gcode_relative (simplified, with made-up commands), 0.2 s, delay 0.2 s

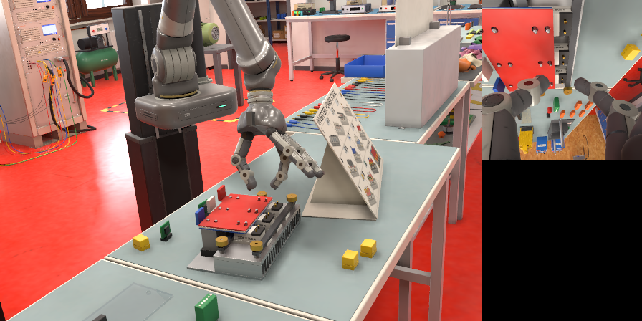R 626 -106 159, 29 -26 -92, 85 51 12, 35, tips 0 -30 175, 30 125 157, 0 28 178, -30 125 157. Base. Camera 1519 -767 606, -78 53 -34, 58 81 -8

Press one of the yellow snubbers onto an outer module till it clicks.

G91 G1 X49.7 Y14.4 Z-14.4 A0.5 B2.4 C-1.5 S35.4
